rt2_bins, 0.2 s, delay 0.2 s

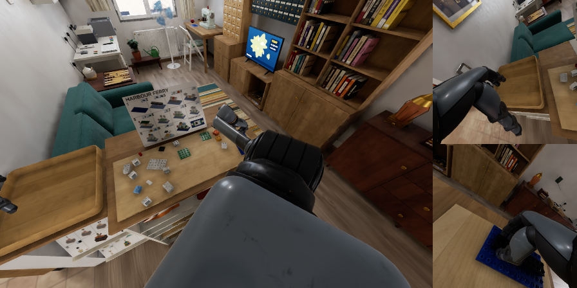R 315 -685 39, 1 -1 -100, -63 -77 1, 25, tips 17 24 123, 25 66 125, 6 67 124, -14 43 56. L 596 109 362, 0 0 -100, -100 0 0, 96, tips 17 13 122, 29 -106 123, 6 -107 125, -18 -107 121. Base. Head -58 51. Camera 90 -62 707, 34 -54 -77, -85 -53 0

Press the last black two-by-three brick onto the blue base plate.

0 128 128 126 128 128 128 228 127 128 127 128 128 128 128 128 127 128 128 128 128 128 128 128 128 128 0 128 128 128 128 128 128 128 128 128 128 128 128 128 128 128 128 128
